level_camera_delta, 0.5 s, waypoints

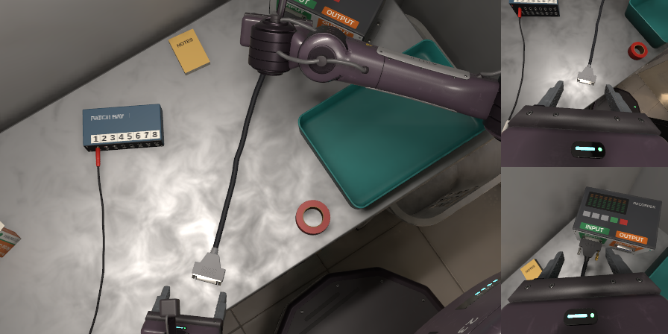R 48 1060 525, 8 81 58, 99 -1 -13, 80. L -92 1079 56, 10 78 62, 99 -5 -11, 80. Base. Camera 1177, 0 97 24, 100 0 0

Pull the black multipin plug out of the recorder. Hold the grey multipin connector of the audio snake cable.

R503507498501538500500 L515531517488516508500 B500500500
